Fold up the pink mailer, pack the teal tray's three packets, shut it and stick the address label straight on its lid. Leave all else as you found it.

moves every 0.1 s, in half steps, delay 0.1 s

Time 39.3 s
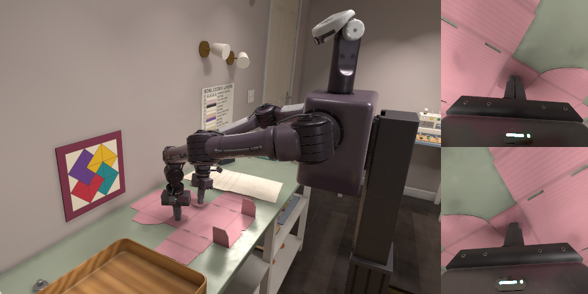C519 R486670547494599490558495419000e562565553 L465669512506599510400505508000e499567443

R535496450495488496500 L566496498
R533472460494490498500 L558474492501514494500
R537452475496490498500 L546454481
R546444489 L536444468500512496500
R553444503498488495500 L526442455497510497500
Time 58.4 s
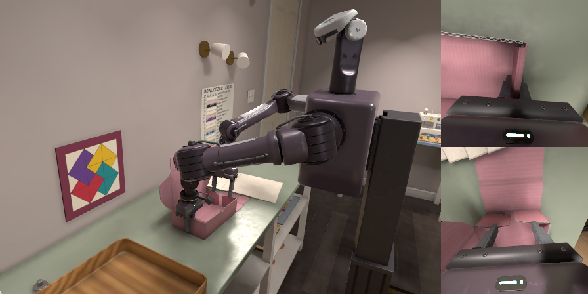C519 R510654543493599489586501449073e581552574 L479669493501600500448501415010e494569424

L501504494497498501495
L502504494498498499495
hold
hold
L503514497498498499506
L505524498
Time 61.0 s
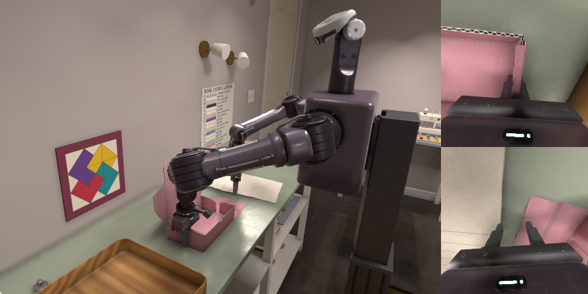C519 R527663565500600500487500401045e596559580 L477671474500600500453500412009e493568406

R503502497500500500496
hold
R503502499501500498496
hold
R503502497500500500496
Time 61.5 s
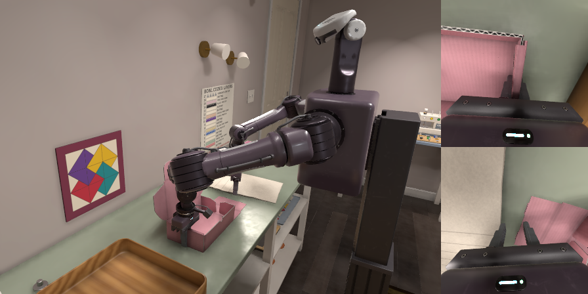C519 R527664565500600500487500401037e595559580 L477671474500600500453500412009e494569406

hold
R505502498500500500496
hold
R503500499501500498496
hold
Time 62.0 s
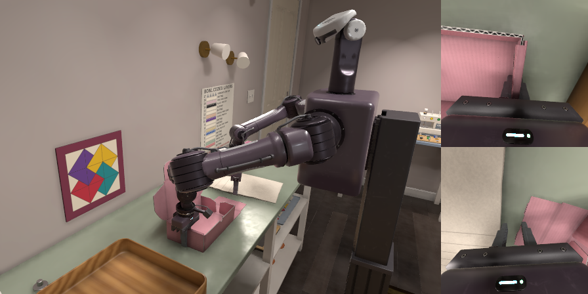C519 R527664565500600500487500401025e596560580 L477671474500600500453500412009e494569406

R503502497500500500496
hold
R505502498500500500496
hold
R503500499500498500496
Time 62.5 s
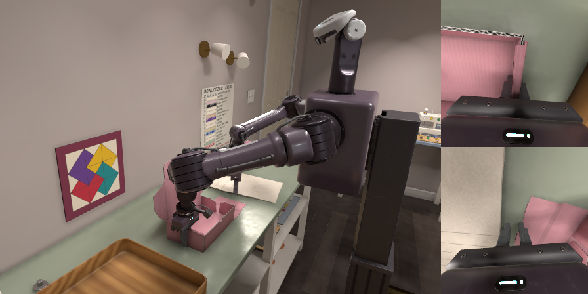C519 R527664565500600500487500401017e596560580 L477671474500600500453500412009e494569406

hold
R503502497501500498497
R503502497
R503502497500500500497
hold
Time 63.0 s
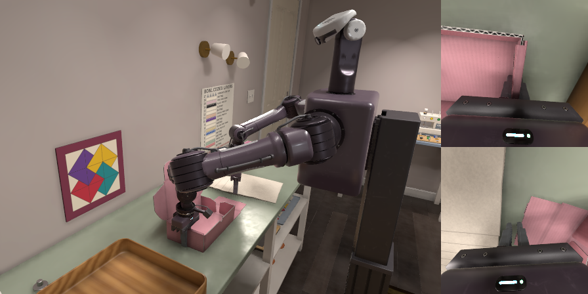C519 R527664565500600500487500401005e595560580 L477671474500600500453500412009e494569406

R505502498500500500497
R504508502501500498495
R501520507
R499528506500498500500
R501532503
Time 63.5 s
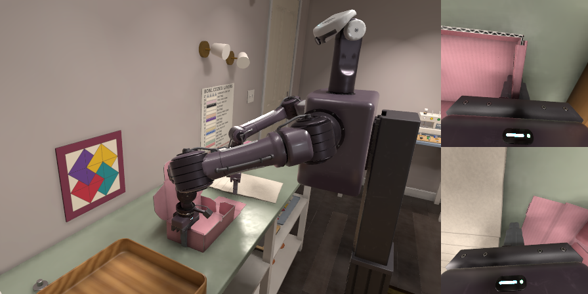C519 R527666566500600500488500401000e595560580 L477671474500600500453500412009e494569406

R502528496
R503524493
R498516488e454514476
R496506485e448508475
R496500485502502501500e459512478
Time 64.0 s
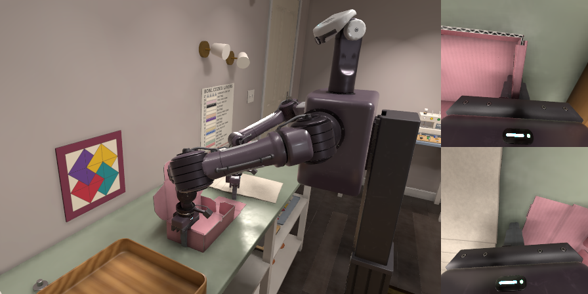C519 R526672565500600500488500401000e592563578 L477671474500600500453500412009e494568406

R498498488505506504500e472514484
R502498494506510516500e497510497
R501494494508512532500
R500486489504524537500
R503480484491546531500
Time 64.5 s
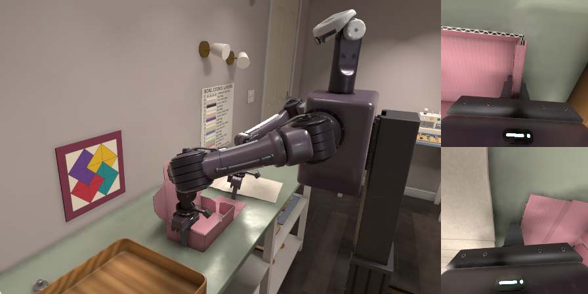C519 R525671563484599506479502402000e598563581 L477671474500600500453500412009e494568406

R496476483474558524500
R490476489464558517500
R484470487458542512500e503506499
R485464480457518508500e487498499
R484460471459496504500
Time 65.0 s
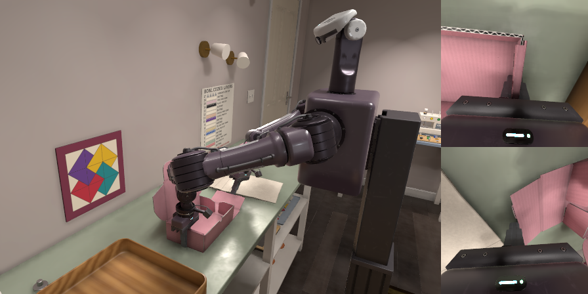C519 R523663561468594490440472425000e614564584 L477671474500600500454500411009e494569406

R482458466462484501500
R480458461466478503500
R476460455468474504500
R482472457475478502540
R491490470488486503540
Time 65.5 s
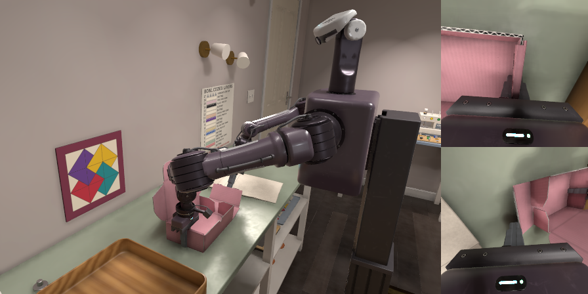C519 R517652553472585456453448429000e612562584 L477671474500600500454500411009e494569406

R496504479495492502540
R499508482497496503540
R499508482498496504540
R499508482499496502540
R494506473497496501540
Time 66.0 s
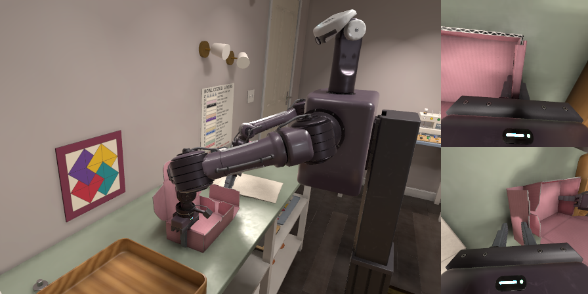C519 R516653548472582451459443428036e610564583 L477671474500600500453500411009e494569406

R485504459499498502536
R477504448
R474502445
R474502445e425510476
R476502446
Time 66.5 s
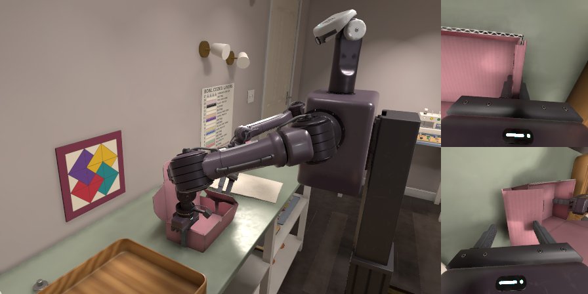C519 R510653536472582450460443428079e604566582 L477671474500600500453500412009e494569406

R478506456503500499486
R486512468504500495500
R493512477507500494473
R495510482508500497500
R496508485508500497500
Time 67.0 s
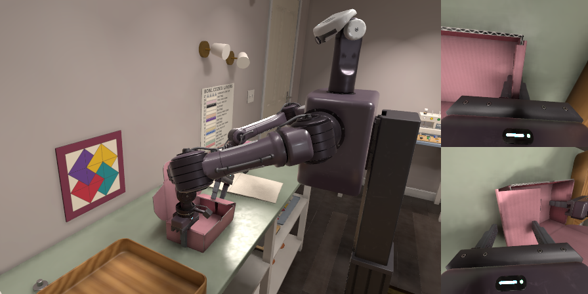C519 R505654527474584453459446426068e595568578 L477671474500600500453500412009e494568406

R496506485506500496500
R496506485509500493500
R500512491517500490500
R502514494523498488500
R503514497525500487500
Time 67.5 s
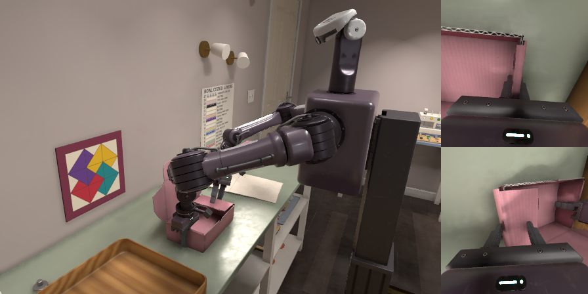C519 R503656524479590463456457421052e588567575 L477671474500600500453500412009e494568406

R503512497525500487500
R503512497523500486500
R503518497524500484500
R503528497524500484500e426496435
R505536498523500486500
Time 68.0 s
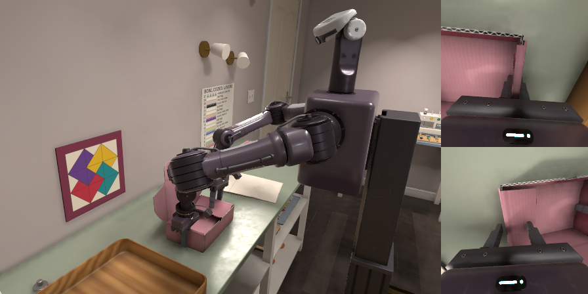C519 R503660523492598485452482414052e575565567 L477671474500600500453500412009e494568406

R504538500525500487500
R508538501520500489489
R510536507509500493500
R514528513503500497475
R515514515
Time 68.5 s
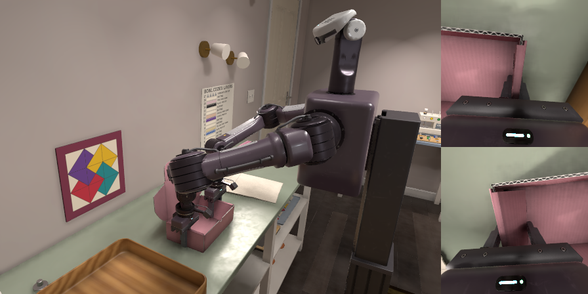C519 R503669524500600500452500412045e564566557 L477671474500600500453500412009e494569406

R515504515500500500474
R516502518
R512504512501500498491
R510504507502500496493
R507504503502502496495
